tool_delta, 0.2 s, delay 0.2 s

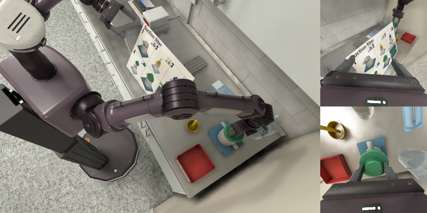R 387 763 236, 0 100 0, 93 0 37, 58. L -128 588 692, 80 54 -28, -35 4 -93, 110. Base. Camera 900, 4 91 42, 100 -4 0

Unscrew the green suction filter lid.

R500500500499500505501 L500500500500500500500 B500500500
